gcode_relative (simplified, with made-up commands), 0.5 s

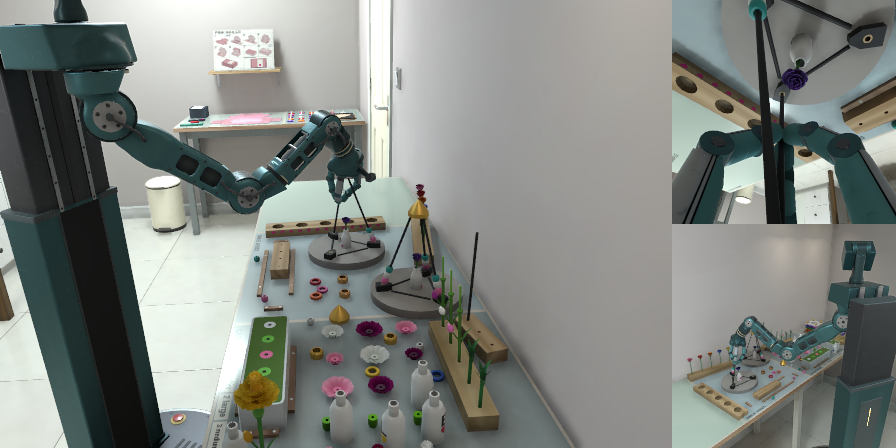R 385 473 161, -27 21 -94, -75 -66 6, 4, tips 0 -11 152, 7 4 152, -11 6 153. Base. Camera 951 -783 620, -39 85 -36, 91 41 -3

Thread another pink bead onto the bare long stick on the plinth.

G91 G1 X1.3 Y-1.6 Z3.8 A0.0 B0.0 C0.0 S21.6
M100 (thumb) 0.0 -7.7 0.2
M100 (index) 8.1 4.7 0.9
M100 (middle) -6.2 3.0 0.1
